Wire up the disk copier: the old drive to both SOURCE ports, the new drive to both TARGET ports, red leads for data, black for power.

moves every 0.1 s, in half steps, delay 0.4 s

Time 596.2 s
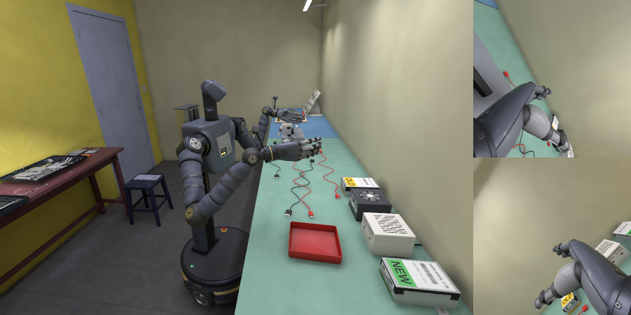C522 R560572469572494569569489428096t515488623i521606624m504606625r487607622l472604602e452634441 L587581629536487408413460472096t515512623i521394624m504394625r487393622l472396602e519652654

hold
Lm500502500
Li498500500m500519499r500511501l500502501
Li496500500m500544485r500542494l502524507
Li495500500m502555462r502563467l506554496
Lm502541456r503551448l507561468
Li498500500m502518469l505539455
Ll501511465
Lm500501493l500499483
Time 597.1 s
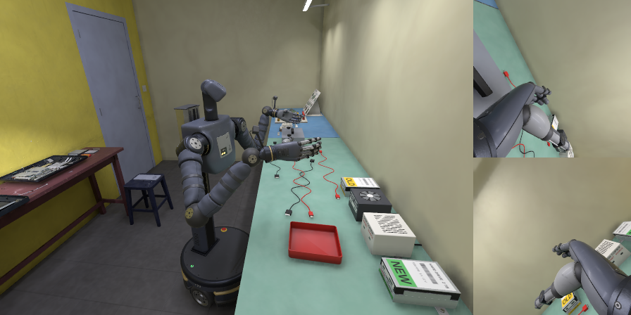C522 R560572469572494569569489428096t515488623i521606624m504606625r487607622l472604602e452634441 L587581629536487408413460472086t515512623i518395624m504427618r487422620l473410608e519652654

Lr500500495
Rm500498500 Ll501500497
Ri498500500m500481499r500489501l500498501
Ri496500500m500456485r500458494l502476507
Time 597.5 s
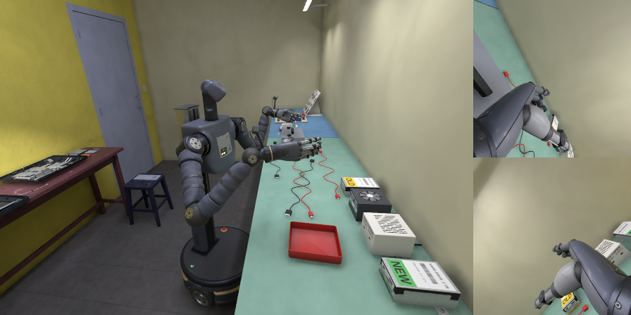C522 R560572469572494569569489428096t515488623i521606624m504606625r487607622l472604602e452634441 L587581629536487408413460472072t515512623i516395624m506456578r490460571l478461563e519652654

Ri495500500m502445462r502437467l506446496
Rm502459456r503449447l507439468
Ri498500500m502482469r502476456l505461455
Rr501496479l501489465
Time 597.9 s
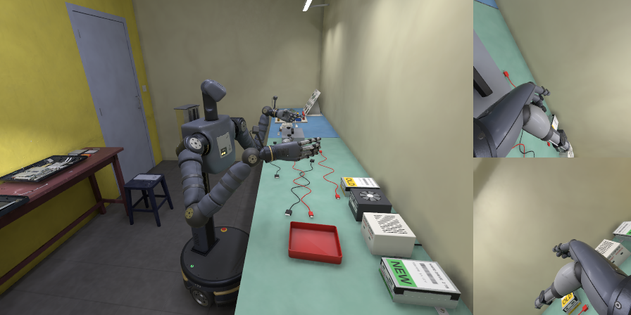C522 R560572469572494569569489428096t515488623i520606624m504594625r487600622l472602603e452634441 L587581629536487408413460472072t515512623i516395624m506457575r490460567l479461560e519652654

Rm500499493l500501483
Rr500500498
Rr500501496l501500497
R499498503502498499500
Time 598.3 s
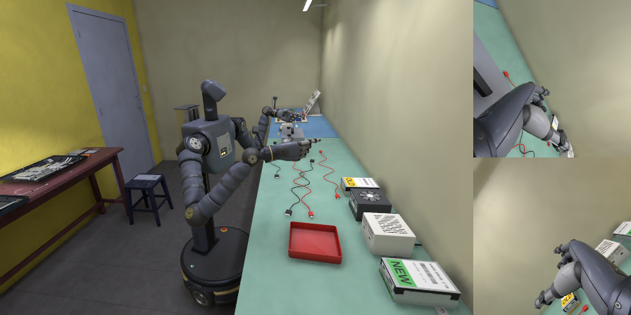C522 R560572469572494569569489428071t515488623i516604624m506544580r490539572l479538570e452634441 L587581629536487408413460472072t515512623i516395624m506457575r490460567l479461560e519652654

R497494508506494499500r500500498
R497492512510492498500r500500499
R494488516514490496500e498496496
R491484519518486497500e495490493
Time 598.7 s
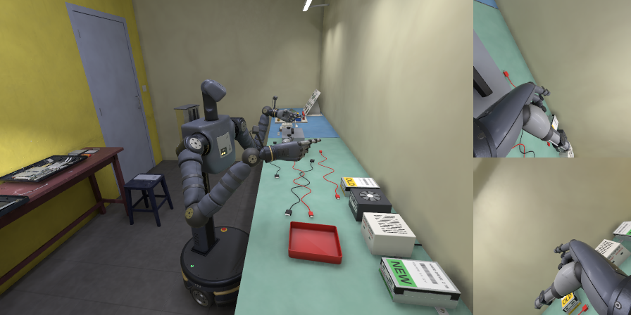C522 R560572469572494569569489428072t515488623i516605624m506544575r490540568l479539560e452634441 L587581629536487408413460472072t515512623i516395624m506457575r490460567l479461560e519652654

R487480521521482498500e498490494
R486476523525478498500e498492494
R485474526530476498500e499490494
R482470525534474499500e497490493
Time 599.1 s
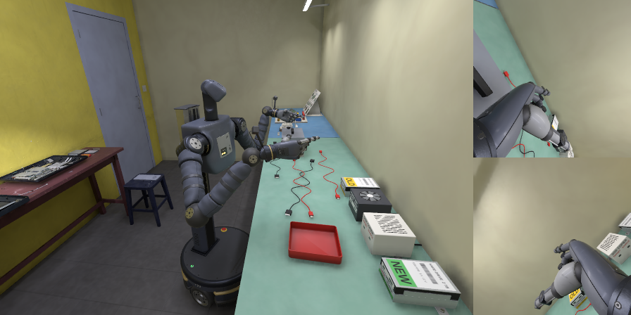C522 R559569472567486573573494432072t515488623i516605624m506544575r490540566l479539560e453634441 L587581629536487408413460472072t515512623i516395624m506457575r490460567l479461560e519652654

R479466522539472499500e497490493
R476462519543470499500e497488493
R474460515548468501500e497488493
R476458510551466502500e496486491
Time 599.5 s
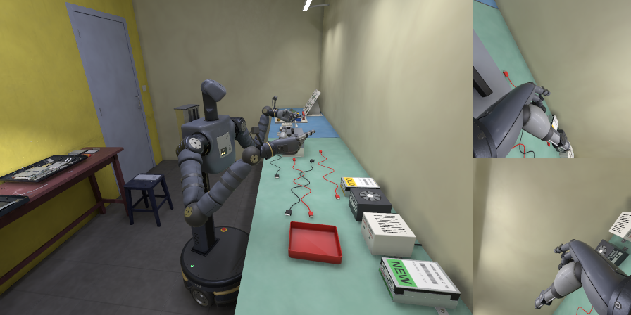C522 R555563477554470579583505445072t515488623i516605624m506544575r490540566l479539560e452632440 L587581629536487408413460472072t515512623i516395624m506457575r490460567l479461560e519652654

R477456503554466505500e496486491
R478456494557466506500e494486492
R479458487562464508500e495486493
R484460478566464511500e494486492
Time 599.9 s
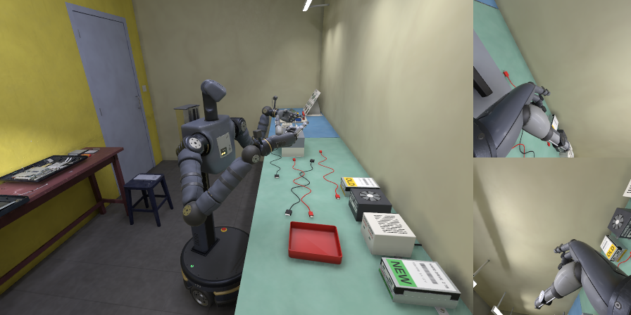C522 R549554481536443574593520470072t515488623i516605624m506544575r490540566l479539560e451630438 L587581629536487408413460472072t515512623i516395624m506457575r490460567l479461560e519652654

R490466472569464514500e497486493
R497472462572466515500e494486492
R503480455573466519500
R509488450574468521500
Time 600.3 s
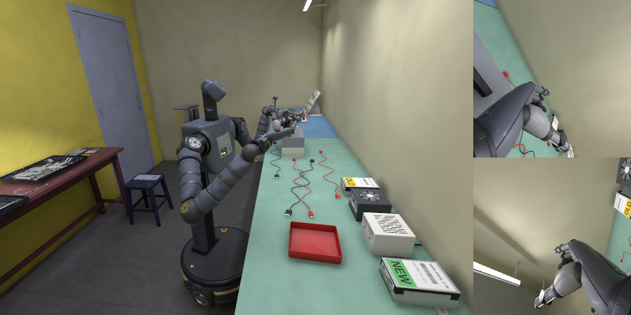C522 R545543478523416549595530507072t515488623i516605624m506544575r490540566l479539560e450626436 L587581629536487408413460472072t515512623i516395624m506457575r490460567l479461560e519652654

R516500450577468524500
R523514447579470527500e492484492
R527526447580472529500
R532540452581474531500
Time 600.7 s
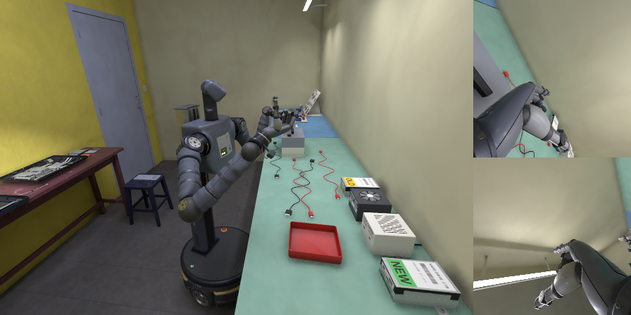C522 R544537468528404506584527547072t515488623i516605624m506544575r490540566l479539560e449623434 L587581629536487408413460472072t515512623i516395624m506457575r490460567l479461560e519652654

R532552458579478534500
R531562465578480536500e490480491
R527572471577482537500e491486495
R523582482576484540500
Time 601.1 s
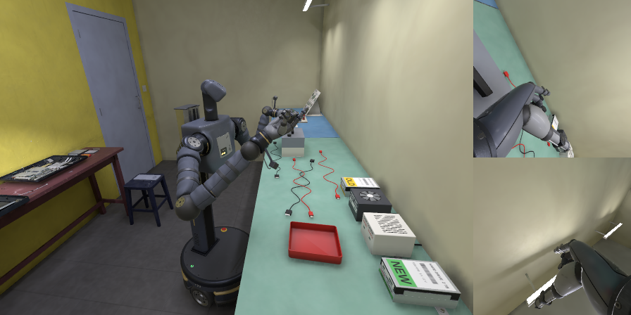C522 R551542454550423460567505574072t515488623i516605624m506544575r490540566l479539560e447619433 L587581629536487408413460472072t515512623i516395624m506457575r490460567l479461560e519652654

R515588489574488540500
R506588493570492542500
R492584491562496543500e480486493
R476578484552500541500e474486496
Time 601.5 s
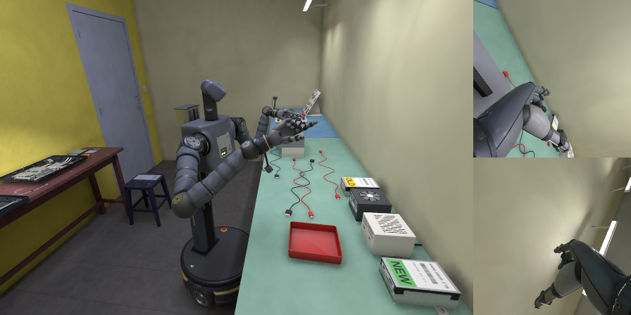C522 R558558446572471437558476578072t515488623i516605624m506544575r490540566l479539560e445616431 L587581629536487408413460472072t515512623i516395624m506457575r490460567l479461560e519652654

R458568479541504541500e463484494
R444554471530508539500e456480495
R435544471523506538500e455482497
R430534473516504537500e449482498
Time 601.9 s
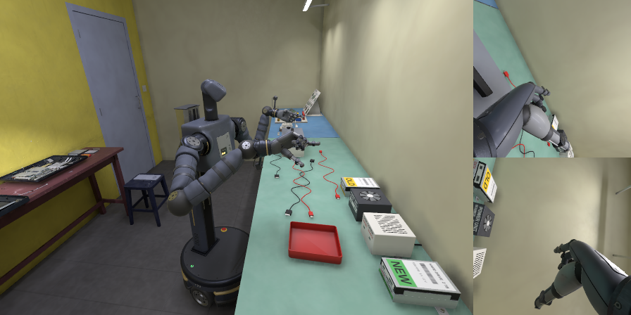C522 R558579444575526440565459564072t515488623i516605624m506544575r490540566l479539560e442612430 L587581629536487408413460472072t515512623i516395624m506457575r490460567l479461560e519652654

R428528479512502534500e452480501
R429520487509500531500e455478502
R430516495506498530500e460478502
R435512500505496528500e464480502
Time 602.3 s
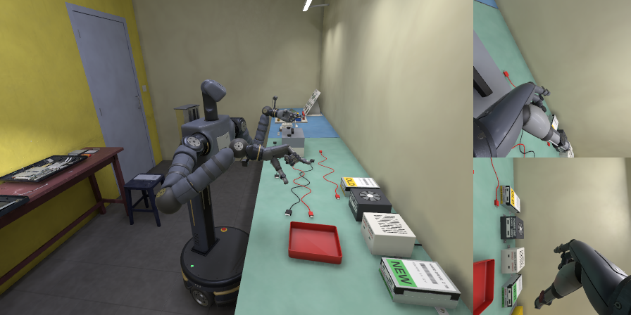C522 R545592439560558446579467552072t515488623i516605624m506544575r490540566l479539560e433609429 L587581629536487408413460472072t515512623i516395624m506457575r490460567l479461560e519652654

R441510504506494525500e471482504
R449506507505492522500e476482504
R454504509503492518500e476484504
R458502509503494516500
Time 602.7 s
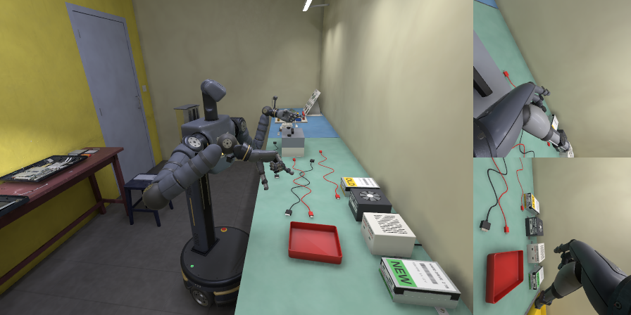C522 R529597436546573450584483551072t515488623i516605624m506544575r490540566l479539560e422604429 L587581629536487408413460472072t515512623i516395624m506457575r490460567l479461560e519652654

R465500509502494514500
R473500507503494512500
R478500505501496508500
R486500504502498506500
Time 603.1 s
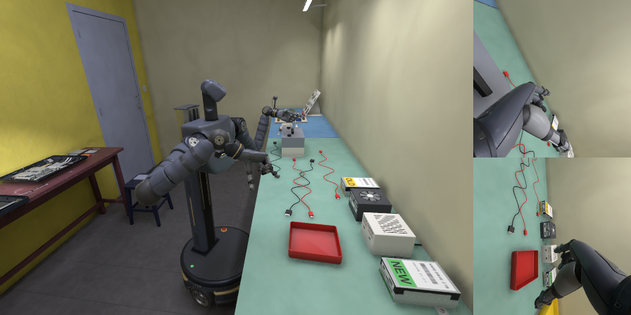C522 R516599438536582455583495556072t515488623i516605624m506544575r490540566l479539560e414599430 L587581629536487408413460472072t515512623i516395624m506457575r490460567l479461560e519652654

R493500503
hold
hold
Rt500502501i500498501 L502500499507504495500t500498501i500502501
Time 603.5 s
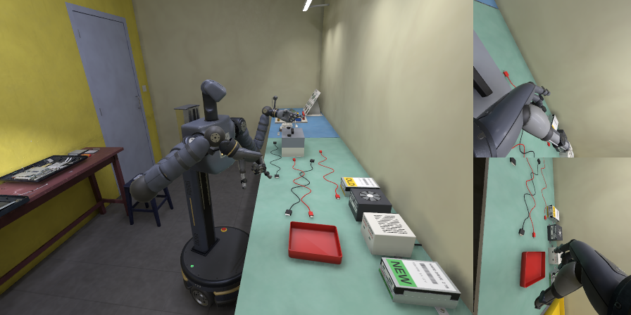C522 R512599440532584457581500559072t515488623i516605624m506544575r490540566l479539560e412597431 L587581629536487408413460472072t515512623i516395624m506457575r490460567l479461560e519652654

Rt500510501i500490501 L504502500514508492500t500490501i500510501
Rt500512501i500488501 L507504501519510488500t500488501i500512501
Rt500513501i500488501 L507506501524514485500t500487501i500512501
Ri499488500 L507504501527516482500i499512500
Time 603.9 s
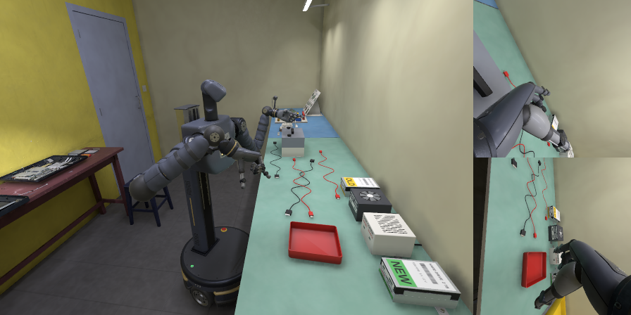C522 R511599440531585457581500559071t515488623i516605624m506544575r490540566l479539560e411596431 L587581629536487407412461472072t515512623i516395624m506457575r490460567l479461560e519652654

Rt500504499i500487500 L508504499529516481500t500496499i500513500
Rt500503498i500489500 L508504499529516481500t500497498i500511500
Rt500508499i500488500 L508504499529516481500t500492499i500512500
Rt500510500i500488500 L509504501529516481500t500490500i500512500
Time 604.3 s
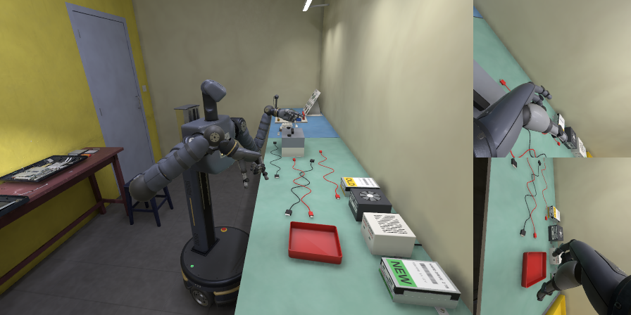C522 R511599440531585457581500559051t515502627i516592626m506544575r490540566l479539560e411596431 L588582629526499403407474475051t515498627i516408626m506457575r490460567l479461560e520651656

Rt500511500i500488500 L508504499529516481500t500489500i500512500
R502498499t500511500i500494500 L508506499528516484500t500489500i500506500
Rt500510500i500495500 L508506499528514484500t500490500i500505500
R499500498498500501500t500510500 L508504499529514481500t500490500
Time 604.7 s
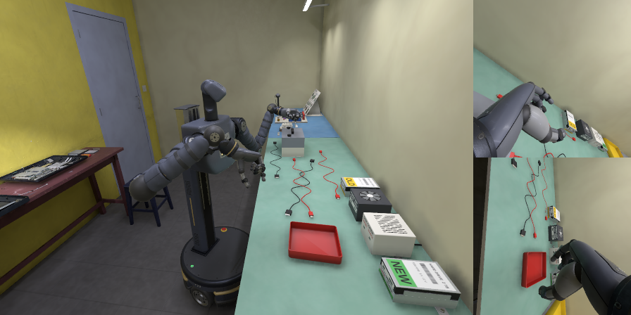C522 R511599440531585457581500559033t515510624i515574626m506543575r490540566l479539560e411596431 L590584629514520403401495485034t515490624i515426626m506457575r490460567l479461560e523646660

Rt500503499i500494498 L507504497529516481500t500497499i500506498
Rt501519495i503479493m500500497r500501498l500500498 L506504498529516481500t501481495i503521493m500500497r500499498l500500498
R500500500t500503500i500499500m500500499r500501500l500500499 L506504498529516481500t500497500i500501500m500499500r500499500l500500499
Rt501516496i502488496m500500498r500500499l500500499 L507504497529516481500t501484496i502512496m500500499r500500498l500500499
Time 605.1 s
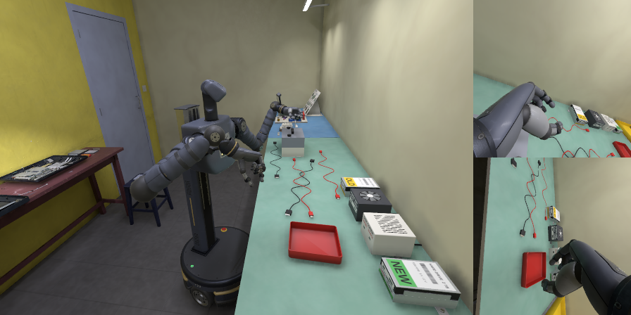C522 R511599440531585457581500559017t515523625i516566626m506543575r490540566l479539560e412597431 L591586629507539408401510497017t515477625i516434626m506457575r490460567l479461560e526641663

Rt499495502i498512503m500500502r500500501l500500501 L507504497527516482500t499505502i498488503m500500501r500500501l500500501
L507504495527516482500
L506504498529516481500m500500501
Ri499504501 L506506498530516483500i499496501
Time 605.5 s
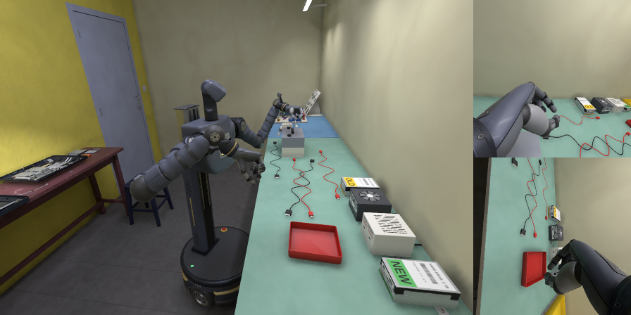C522 R511599440531585457581500559002t516533623i517556623m506543573r490541565l479539559e412597431 L592588629503558418404523513002t516467623i517443623m506456574r490460566l479461559e528636666

L505506496527516482500
L507506495529516481500
L507506495529516481500
L505504496529514481500
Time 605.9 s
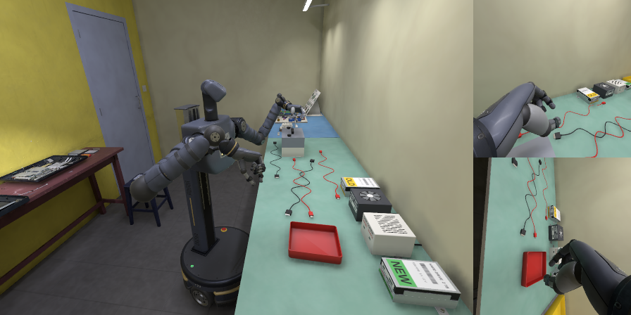C522 R511599440531585457581500559009t515529624i516565625m506543575r490541566l479539560e412597431 L594589628503572430409531528010t515471624i516435625m506456574r490460566l479461560e530632668

L505506496527514482500
L505506496527516482500
L505506496529516481500
L504506494529516481500
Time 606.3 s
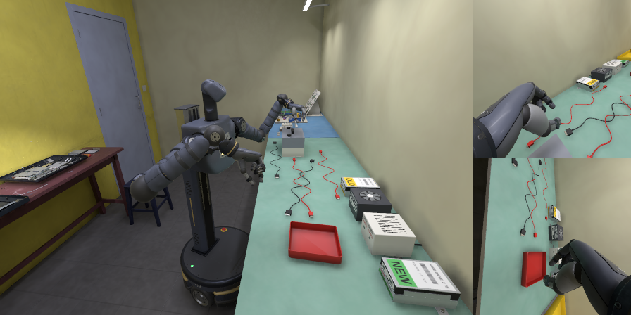C522 R511599440531585457581500559011t515529624i515565625m506543575r490541566l479539560e412597431 L595591628507586449420535548011t515472624i515435625m506456574r490460566l479461560e531626671

L502508495530516483500
R502498499 L503508497530516483500
L505508496527516482500
R500500500 L505508496527516482500
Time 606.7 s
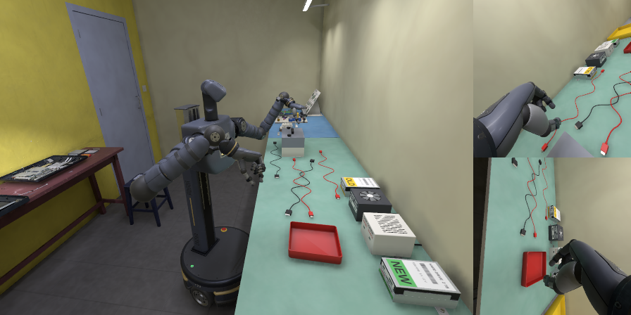C522 R511599440531585457581500559011t515529624i515565625m506543575r490541566l479539560e412597431 L597593628513593465430534563011t515472624i515435625m506456574r490460566l479461560e532622672

L505508496529516481500
L503508497529516481500
L502510495527516482500
L502510495527516482500
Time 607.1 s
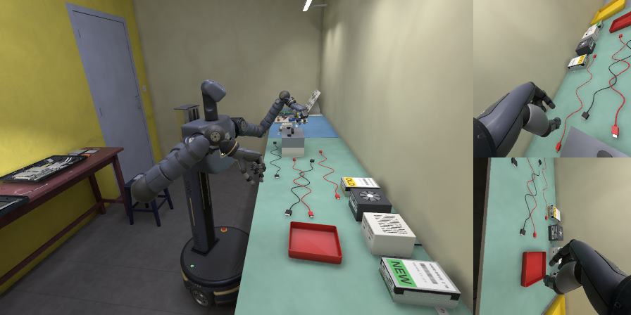C522 R512598440531585457581500559011t515529624i515565625m506543575r490541566l479539560e413597431 L598595627523596483443527577011t515472624i515435625m506456574r490460566l479461560e532619673

L503510497527516482500
L503508497527516482500
L503508497524514485500
L504506498519510488500
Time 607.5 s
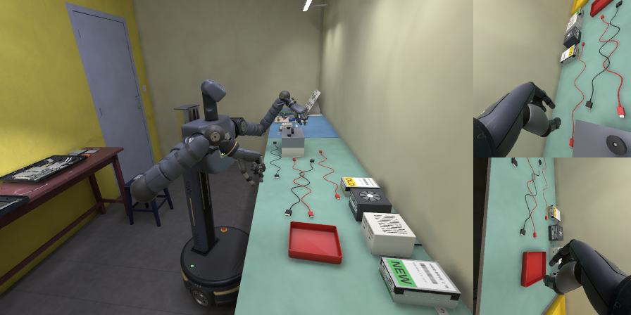C522 R511599440531585457581500559011t515529624i515565625m506543575r490541566l479539560e413597431 L599597627535594500456517588011t515472624i515435625m506456574r490460566l479461560e532617674

L502506499514508492500
hold
hold
L500498500500500500500
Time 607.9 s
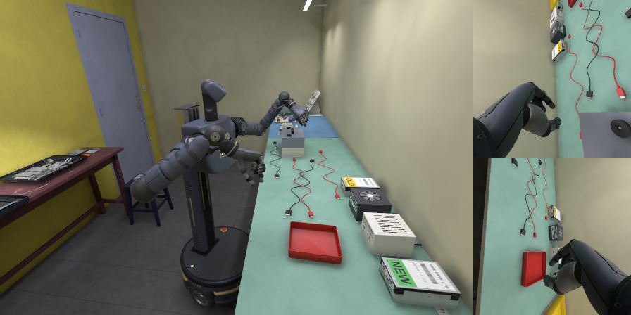C522 R511599440531585457581500559011t515529624i515565625m506543575r490541566l479539560e413597431 L600598627548586514468503595011t515472624i515435625m506456574r490460566l479461560e532615675

hold
L498498496
R499496498 L494488481499506498500
R499494498 L490478461499514498500
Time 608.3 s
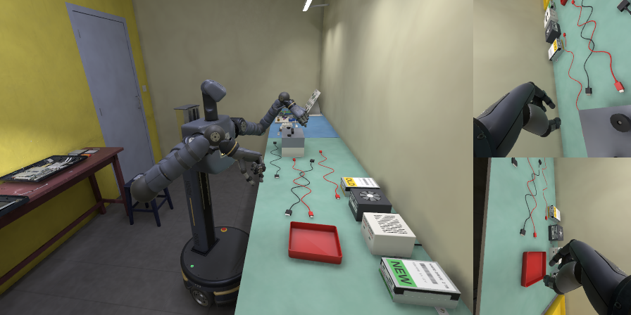C522 R511599440531585457581500559011t515529624i515565625m506543575r490541566l479539560e413597431 L600599627550585516470500595011t515472624i515435625m506456574r490460566l479461560e532615675

R500492500 L483478434500518500500
R500492500 L475484411500522500500
R499492498 L473492401500524500500
R499492498 L472500399500524500500
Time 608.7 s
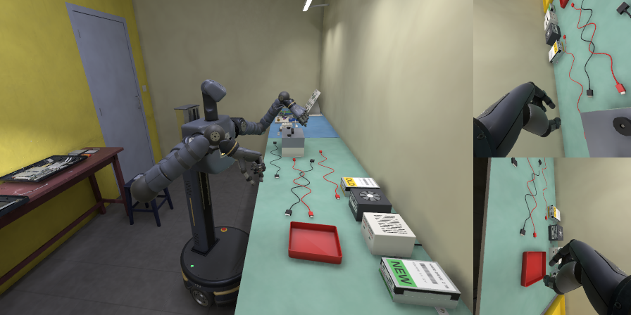C522 R511598440531585457581500559011t515529624i515565625m506543575r490541566l479539560e413597431 L599596623551585513475500597011t515472624i515435625m506456574r490460566l479461560e533612676

R500492500 L473504401499522498500
R500494500 L475504406499522498500
R500494500501500502500 L480504428498518501500e497410497
Re510504498 L488502451498512501500
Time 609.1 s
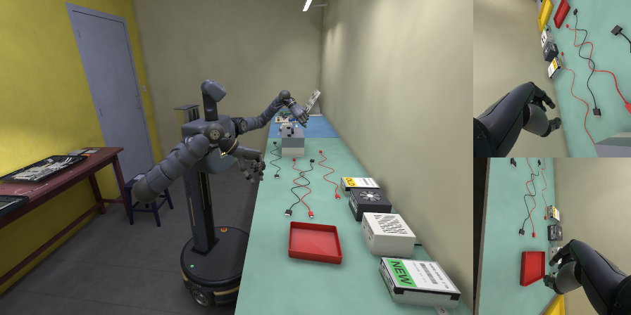C522 R511596439531585457581500559011t515529624i515565625m506543575r490541566l479539560e414597430 L595594605553585506489500599011t515472624i515435625m506456574r490460566l479461560e534602677

R501498502 L495502474
hold
hold
hold
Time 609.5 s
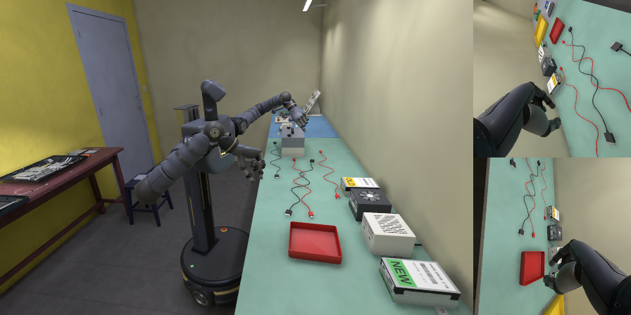C522 R511595439531585457581501559011t515529624i515565625m506543575r490541566l479539560e416598430 L590595587553585500502499600011t515472624i515435625m506456574r490460566l479461560e534579678

hold
L500500500 B500500496
B500500489
B500500481
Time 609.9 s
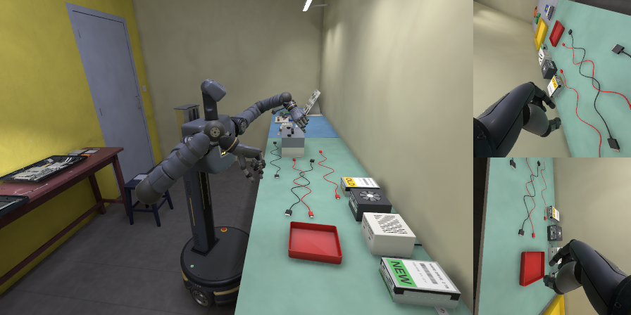C522 R511595440530585457581501559011t515529624i515565625m506543575r490541566l479539560e417598430 L589595585553585498504500600011t515472624i515435625m506456574r490460566l479461560e534575678

B500500473
R499500498 L499500498 B500500466
R497500499 L499500498 B500500459
R497500499 L499500498 B500500453
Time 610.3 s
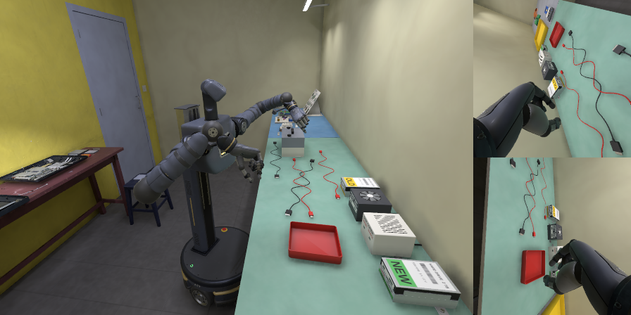C522 R509595438529585456582501557011t515529624i515565625m506543575r490541566l479539560e415598430 L590595582553585497506500600011t515472624i515435625m506456574r490460566l479461560e535576676

B500500447
B500500441
L499500498 B500500436
L499500498500502500500 B500500431
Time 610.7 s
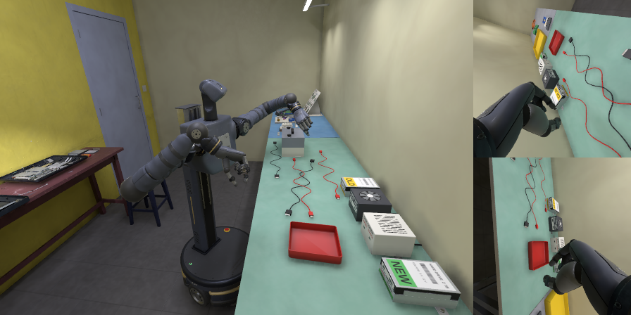C522 R492595432524585453589501546011t515529624i515565625m506543575r490541566l479539560e396598436 L591595564552585490519500598011t515472624i515435625m506456574r490460566l479461560e549575664

R497500499 B500500427
B500500423
B500500421
B500500419
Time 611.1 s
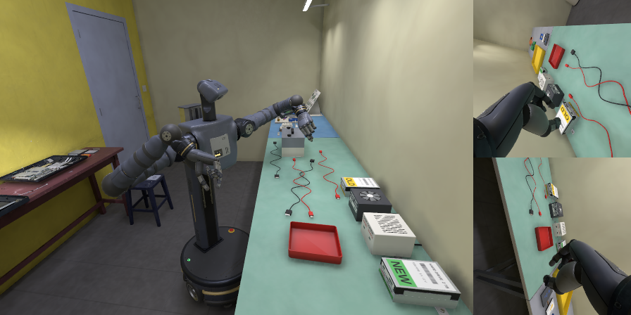C522 R469595427516585450595501531011t515529624i515565625m506543575r490541566l479539560e379598445 L588595540550585482535500594011t515472624i515435625m506456574r490460566l479461560e562575649

B500500417
B500500416
B500500416
B500500417
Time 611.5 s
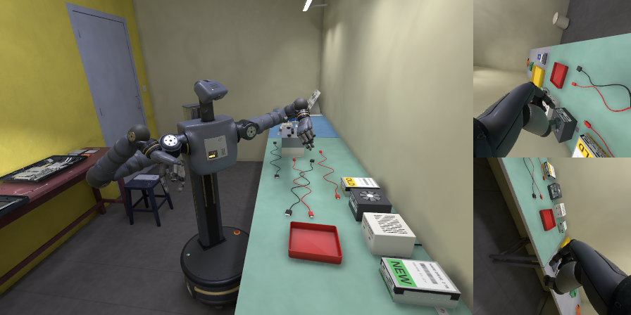C522 R435595426504585447600501508011t515529624i515565625m506543575r490541566l479539560e352598464 L578595509544585470556500583011t515472624i515435625m506456574r490460566l479461560e577575621

B500500418
B500500421
B500500424
B500500427
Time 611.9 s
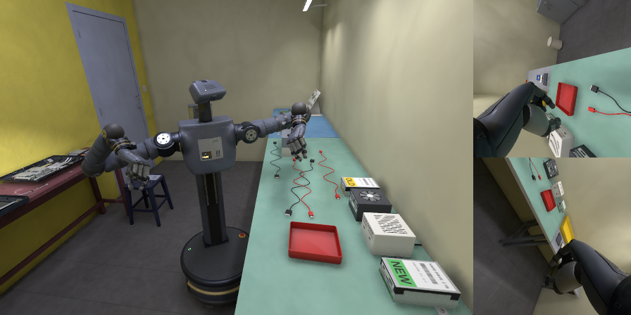C522 R400595434490585448598501483011t515529624i515565625m506543575r490541566l479539560e330598492 L559595478535585460575500566011t515472624i515435625m506456574r490460566l479461560e587575587

B500500431
B500500436
B500500442
B500500448
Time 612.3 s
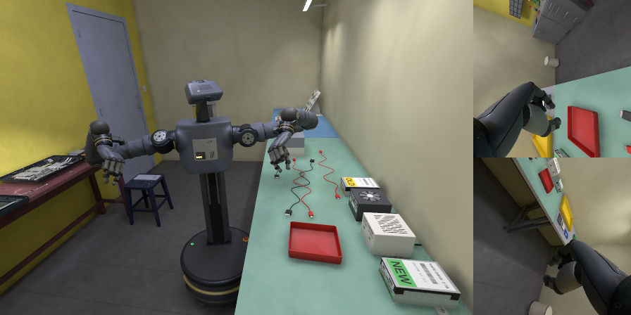C522 R370595449478585452592501460011t515529624i515565625m506543575r490541566l479539560e315598522 L535595455525585453588500547011t515472624i515435625m506456574r490460566l479461560e588575554

B500500454
R502500499 B500500460
L503500501 B500500467
B500500475
